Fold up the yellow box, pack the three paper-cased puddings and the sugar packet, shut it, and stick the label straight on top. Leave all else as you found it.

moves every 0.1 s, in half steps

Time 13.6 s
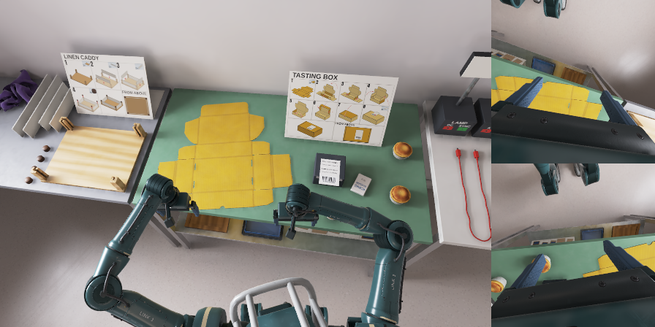C560 R517765337500600499400500504110e585735316 L419757347499600499400499504110e390708278

hold
R500496500 L500496500
R500484500e500484500 L500484500e500484500
R500466500e500466500 L500466500e500466500
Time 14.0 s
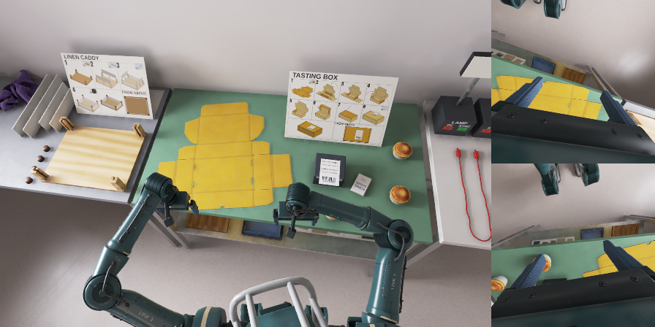C560 R517762337500600499400500504110e585734316 L419754347499600499400499504110e390707278

R500454500e500456500 L500454500e500456500
R500448500e498452499 L500448500e503454499
R500454500e498456499 L500454500e502456501
R500460500e500460500 L500458500e500460500
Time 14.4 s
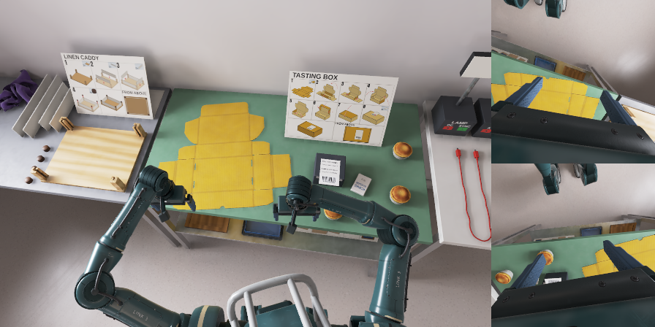C560 R517751337500600500400500504110e585723316 L419743347499600499400499504110e391697278

R500462500e500460500 L500460500e500460500
R500460500e500460500 L500460500e500460500
R500460500e500460500 L500462500e500460500
R500466500e502464501 L500468500e497462501
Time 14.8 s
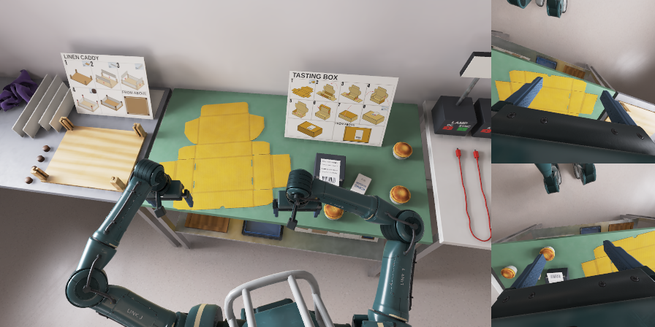C560 R517742337500600500400500504110e585715316 L419735347499600499400499504110e391688278

R500480500e502472501 L500480500e496470500
L500492500
hold
R500498500
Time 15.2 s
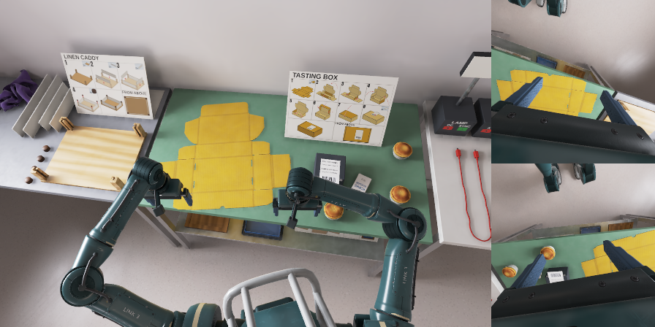C560 R517741337500600499400500504110e585711316 L419733347499600499400499504110e390684278

hold
hold
hold
B501503500
B502506499
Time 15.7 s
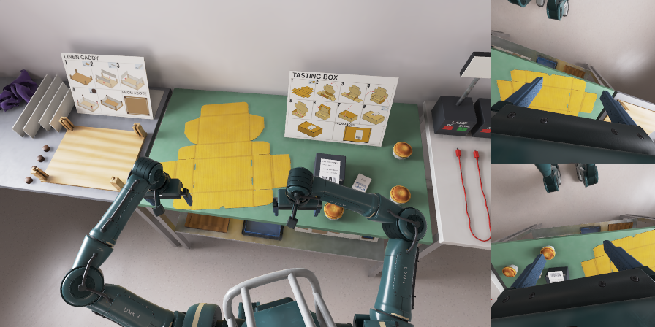C560 R517741337500600500400500504110e585711316 L419733347499600499400499504110e390684278

B503509498
B504513497
B505516497
B506519496
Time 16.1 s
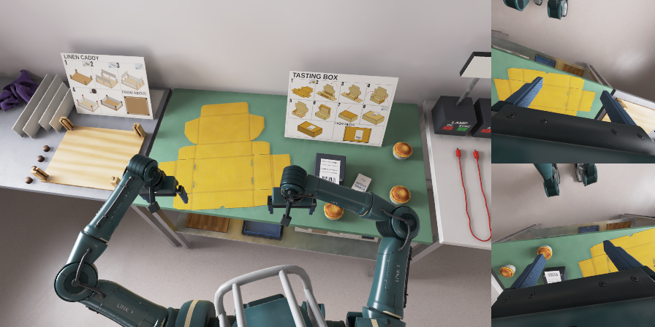C560 R513741339500600500400500505110e580711318 L415733349499600500400499505110e385684281

B507522496
B508525495
B509528495
B510530495
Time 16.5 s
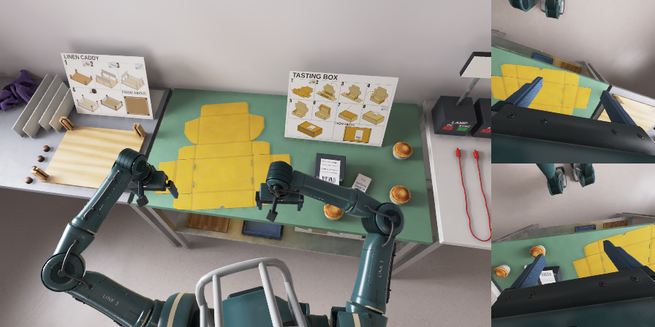C560 R503741343500600500400500506110e570711321 L406733355499600499400499507110e375684287

B511532494
B511533493
B511535493
B512536493
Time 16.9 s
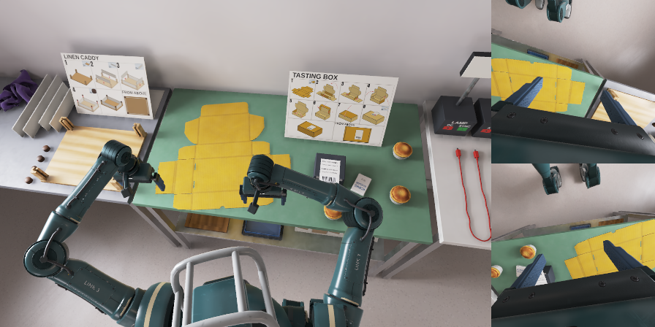C560 R491741349500600500400500508110e558711325 L394733362499600499400499509110e362684295

B512537493
B512538493
B512538493
B513538493
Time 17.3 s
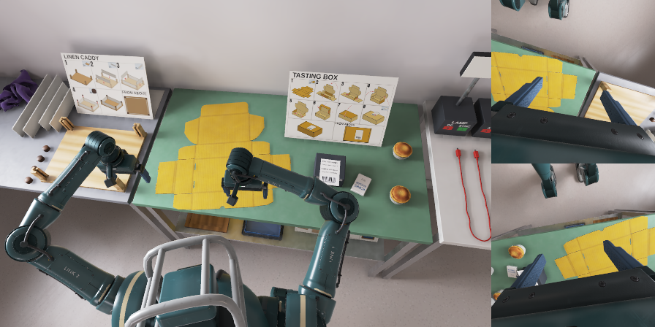C560 R477741355500600500401500511110e543711330 L380733371499600499401499511110e346684304

B513538493
B512537493
B512536493
B511535493
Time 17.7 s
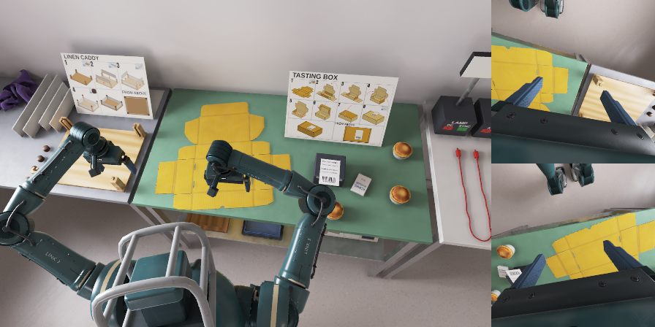C560 R463741362500600500401500513110e529711335 L367733380499600500401499513110e332684314

B511534493
B510532494
R500500500 B510530494
B509527495
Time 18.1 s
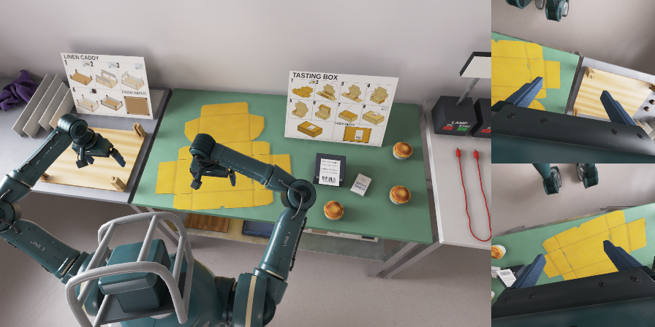C560 R452741368500600500401500515110e517711340 L355733388499600499401499515110e319684322

B508525495
B507522496
B506519496
B505516497
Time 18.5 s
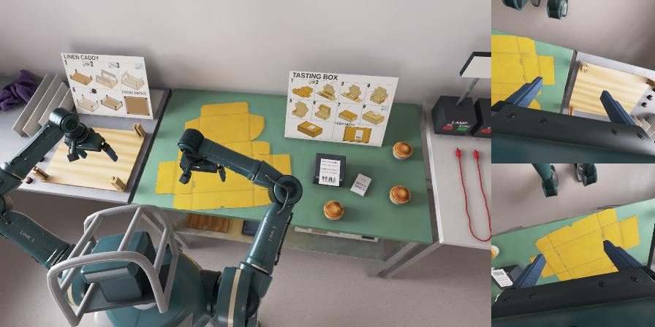C560 R444741373500600499401500516110e508711344 L347733394499600499401499516110e311684329

B504513498
B503510498
B502506499
hold
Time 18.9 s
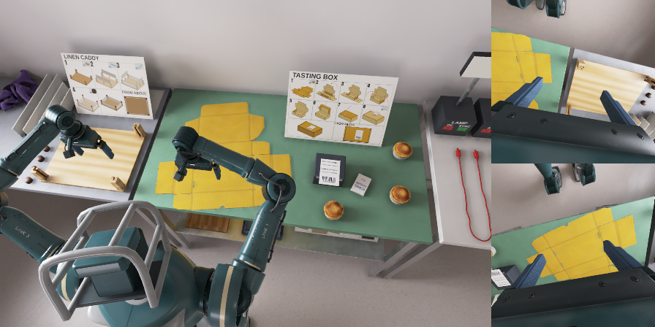C560 R440741375500600499401500517110e505711345 L344733396499600499401499517110e307684331

hold
R531524531507502498460e525484484 L499520497522500498460
R561550561514504497460e545482472 L497540497543500493460
R572558571517506495460e545504476 L498544495550500491460
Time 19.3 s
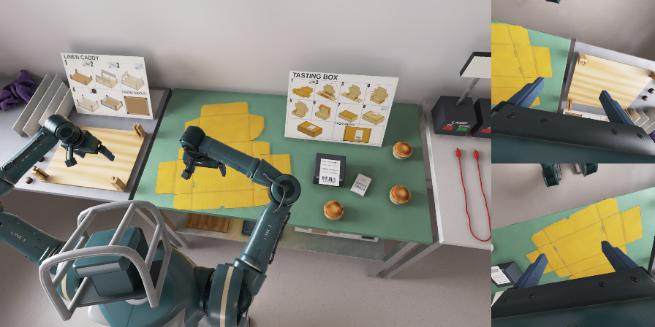C560 R447746381501600504402500518099e509709342 L344737396502599516401499517101e300689326

R572558571517506495460e538524484 L499542497550500491460
R574560572517506495460e535530485 L499542497550500491460
R572558571518504496460 L500540496550500491460
R567554567517504495460 L502536494548500490460
